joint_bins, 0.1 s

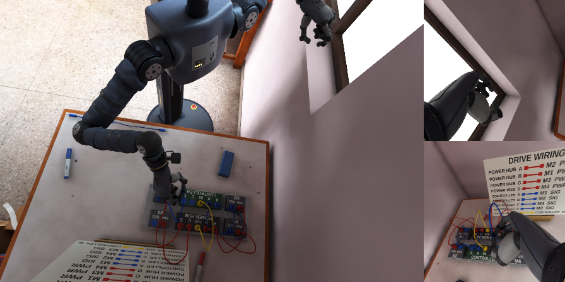R joints 4 58 15 133 46 -88 100, 484 -361 260, 48 49 -73, 55 -82 -19, 3, tips 19 34 106, 18 58 108, 7 46 62, -10 43 55, -22 42 50. L joints 13 124 44 136 93 -66 72, 387 212 537, 50 0 -87, -87 0 -50, 12, tips 17 -28 106, 17 -66 108, 6 -43 74, -10 -40 66, -21 -39 60. Torso joints 721. Base. Camera 552 -450 1044, -19 34 -92, 62 77 16

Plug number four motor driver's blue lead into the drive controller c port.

137 118 103 123 99 123 144 0 128 128 128 128 128 128 128 128 128 128 128 128 128 128 128 128 128 128 128 128 128 128 32 128 128 128 128 128 128 128 128 128 128 128 128 128 128 128 128 128 128 128
